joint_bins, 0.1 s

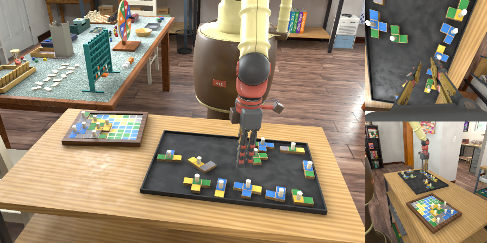R joints -21 45 24 73 0 38 79, 662 239 89, 0 0 -100, 85 53 0, 28. Torso joints 383. Camera 1436 409 668, -78 -37 -51, -43 90 0

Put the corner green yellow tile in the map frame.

122 134 125 121 127 133 132 55 128
